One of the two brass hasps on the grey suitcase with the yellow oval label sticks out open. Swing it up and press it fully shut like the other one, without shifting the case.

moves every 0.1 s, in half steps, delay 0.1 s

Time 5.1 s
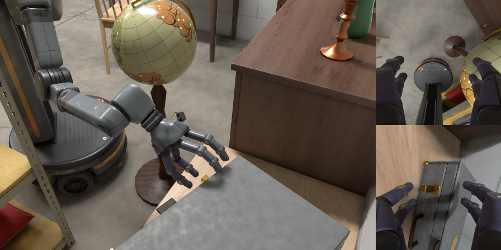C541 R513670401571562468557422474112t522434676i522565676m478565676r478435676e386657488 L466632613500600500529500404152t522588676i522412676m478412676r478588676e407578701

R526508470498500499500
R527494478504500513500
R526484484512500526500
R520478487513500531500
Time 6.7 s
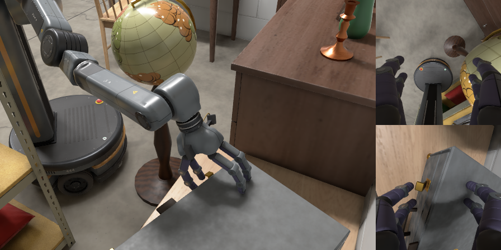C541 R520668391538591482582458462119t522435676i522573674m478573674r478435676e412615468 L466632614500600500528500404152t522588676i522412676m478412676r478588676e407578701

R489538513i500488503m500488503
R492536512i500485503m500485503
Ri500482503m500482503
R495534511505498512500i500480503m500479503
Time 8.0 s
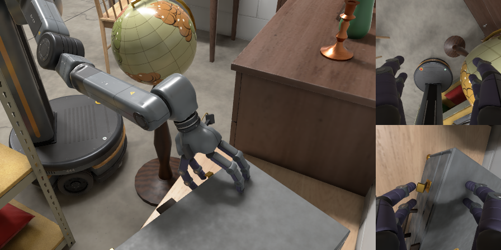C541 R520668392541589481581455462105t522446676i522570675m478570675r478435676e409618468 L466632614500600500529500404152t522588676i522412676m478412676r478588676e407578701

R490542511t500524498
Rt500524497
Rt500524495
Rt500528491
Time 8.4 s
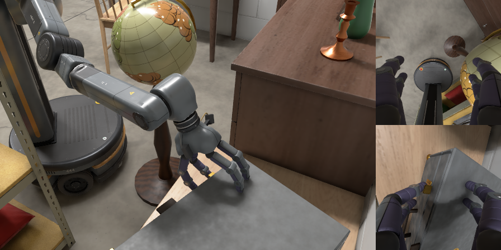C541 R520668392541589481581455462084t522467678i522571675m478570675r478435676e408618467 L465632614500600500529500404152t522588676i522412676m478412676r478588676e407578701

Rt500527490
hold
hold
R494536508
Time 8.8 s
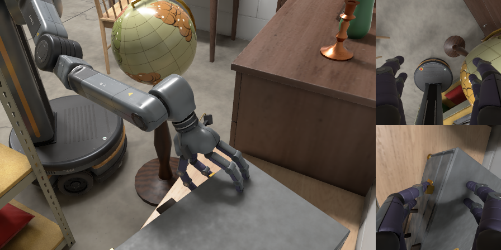C541 R520669392542589480581454463080t522473677i522573675m478572674r478435676e407619467 L465632614500600500528500404152t522588676i522412676m478412676r478588676e407579701

hold
R496534509t500517494i500480502m500480502
R496526509t500506498i500493501m500493501
R496516509t500499500i500501500m500501500r500499500
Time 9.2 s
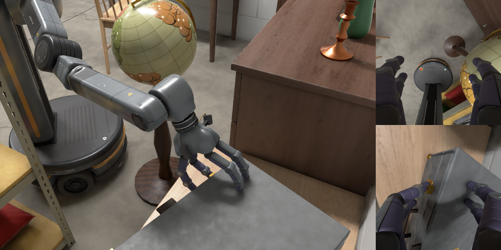C541 R520669392541589480581454463081t523473677i522573675m478572674r478435676e407619467 L465631614500600500529500404152t522588676i522412676m478412676r478588676e407578701

R491502513t500497500i500501500m500502500r500497500
R487484518t500496500i500502501m500502501r500496500
R479464528t500496500i500502501m500502501r500495500
R474446534t500482499i500509501m500508501r500489500
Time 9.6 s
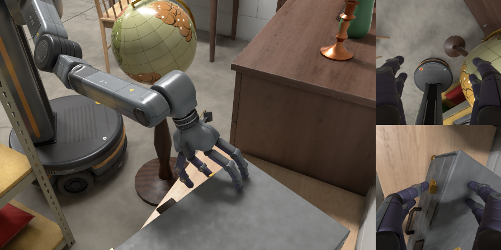C541 R518667395537591483583459462088t523470677i522577675m478576674r478432676e407618467 L466632613500600500529500404152t522588676i522412676m478412676r478588676e407579701

R471446532t500467499i500511501m500512501r500482500e469514491
R474454530t500460499i500508501m500509501r500484500
R483470521t500463500
R489480513t499476500
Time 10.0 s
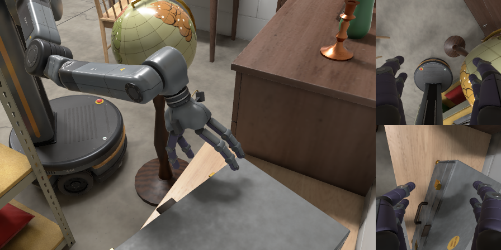C541 R512656401536592483583460462137t523432676i522589676m478588675r478413676e400621465 L466632613500600500529500404152t522588676i522412676m478412676r478588676e407579701

R493490505i500499500
Rt500495499
hold
hold
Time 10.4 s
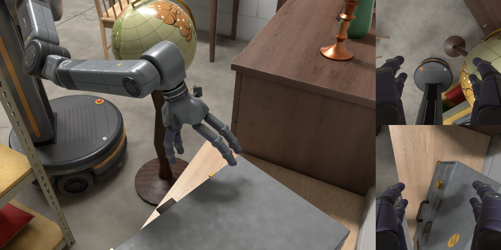C541 R511654402536592484584461462151t522414676i522588676m478588676r478412676e398621464 L466632613500600500529500404152t522588676i522412676m478412676r478588676e407579701

Rt500499500
hold
hold
hold
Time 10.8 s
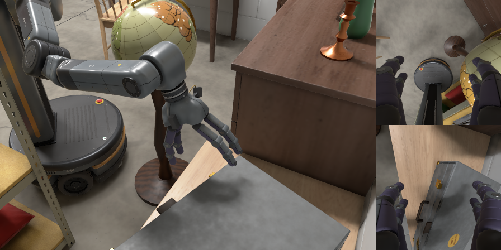C541 R511654402535592484584461462151t522412676i522588676m478588676r478412676e398621464 L466632613500600500529500404152t522588676i522412676m478412676r478588676e407579701

hold
hold
hold
hold
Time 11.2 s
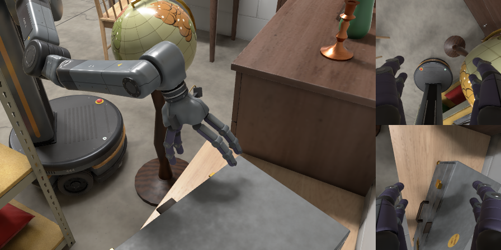C541 R511655402535592484584461462151t522412676i522588676m478588676r478412676e398621464 L466632613500600500529500404152t522588676i522412676m478412676r478588676e407579701

done
